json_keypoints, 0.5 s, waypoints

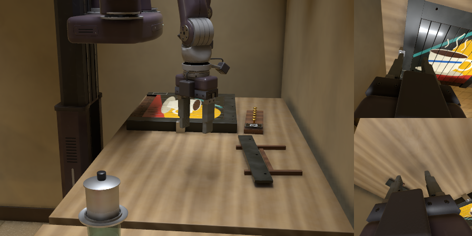R 309 -509 147, 0 0 -100, -82 57 0, 61. L 281 326 159, 0 1 -100, 0 -100 -1, 50. Base. Camera 373 -1568 456, -10 96 -26, 99 10 0
{"right": {"points": [308.9, -509.0, 266.6, 342.2, -532.5, 146.7, 275.7, -486.1, 146.6]}, "left": {"points": [281.2, 325.4, 278.6, 281.2, 291.4, 158.4, 281.2, 360.9, 158.8]}, "base": [0.0, 0.0, 0.000]}

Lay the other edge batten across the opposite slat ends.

{"right": {"points": [308.5, -509.3, 266.6, 341.7, -532.8, 146.7, 275.3, -486.4, 146.5]}, "left": {"points": [280.9, 325.6, 278.9, 280.8, 291.2, 158.8, 280.7, 360.7, 159.0]}, "base": [-31.4, -28.2, 0.148]}
